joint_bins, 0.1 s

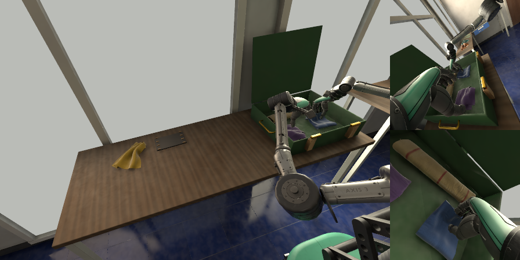R joints 60 21 -56 63 44 -71 27, 616 -132 41, -24 -2 -97, 97 10 -24, 18, tips 15 32 124, 21 64 127, 4 66 126, -14 67 123, -30 69 111. L joints 36 55 -28 105 102 -63 -44, 477 162 198, 11 -32 -94, -33 88 -34, 65, tips 15 -6 124, 21 -87 125, 4 -87 125, -12 -87 122, -28 -90 109. Torso joints 324. Base. Camera -30 735 700, 76 -16 -63, -27 -96 -8

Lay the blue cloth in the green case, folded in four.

128 128 128 128 128 129 128 144 128 128 128 128 129 128 128 130 128 129 129 127 128 129 128 128 128 128 128 128 128 128 174 128 128 128 128 128 128 128 128 128 128 128 128 128 128 128 128 128 128 128
